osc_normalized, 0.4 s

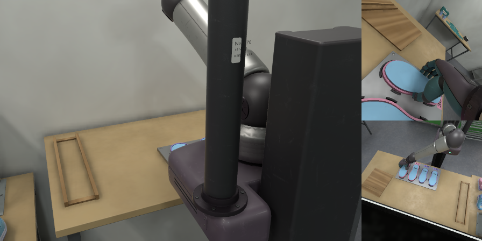R 407 -319 45, 0 0 -100, 1 -100 0, 59, tips 15 8 125, 21 83 126, 4 81 126, -12 80 122, -28 90 109. Base. Camera -456 381 555, 85 -34 -40, -38 -93 -1

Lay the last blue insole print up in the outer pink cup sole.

[0.000, 0.000, 0.000, 0.000, 0.000, 0.000, -0.34, -0.001, -0.066, 0.001, 0.001, 0.052, 0.001, -0.001, 0.041, 0.004, 0.000, 0.026, 0.000, 0.000, 0.018, -0.010, 0.000, 0.000, 0.000]
